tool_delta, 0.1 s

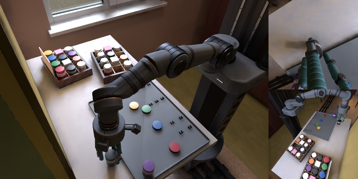R -75 720 361, -3 100 -4, -73 0 68, 55. Camera 779, 1 72 70, 100 -2 0

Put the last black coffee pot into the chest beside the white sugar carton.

R500501506500500500500
